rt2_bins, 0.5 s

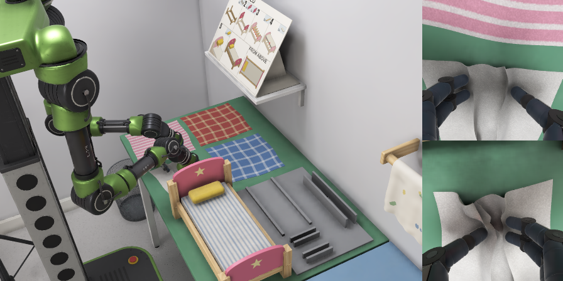R 420 -73 6, -1 0 -100, -100 0 1, 23, tips 0 -15 140, 12 26 144, -12 24 144. L 416 81 9, -1 1 -100, 100 0 -1, 57, tips 0 34 145, 12 -41 146, -12 -39 146. Base. Camera 8 -1406 1292, 29 74 -61, 91 -42 -8

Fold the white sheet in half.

0 128 128 128 128 128 128 206 128 123 131 128 129 130 128 129 130 128 128 128 127 128 128 207 128 123 128 128 134 128 128 134 128 128 128 128
